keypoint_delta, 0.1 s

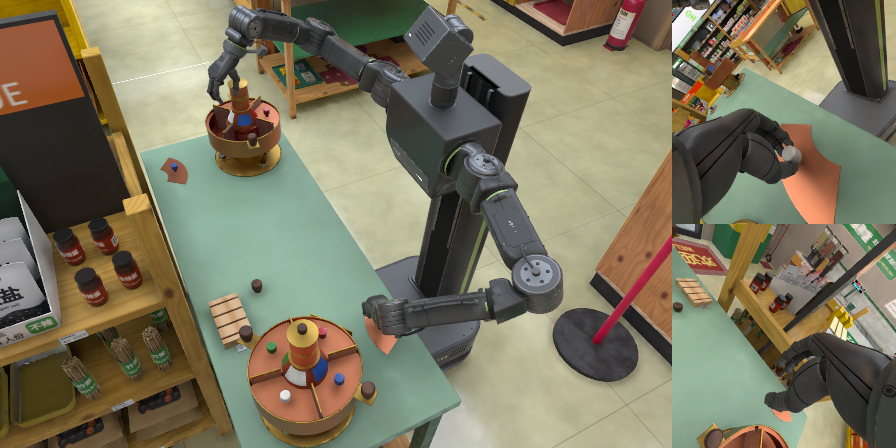R -296 798 1217, 0 100 0, -77 0 -64, 37, tips 13 14 105, 20 64 106, 5 64 105, -9 34 55, -18 33 50. L 122 1093 677, 0 100 0, 25 0 -97, 14, tips 12 -25 104, 20 -53 105, 5 -50 105, -8 -36 47, -18 -35 43. Base. Camera 1170, 1 74 68, 100 -1 0

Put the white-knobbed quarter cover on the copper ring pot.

R500500501503500502496500496t500500500i500500500r500500499l500500500 L500500501496500513503500486t501490497i500506498m500504498r500500500l500500501 B500454500
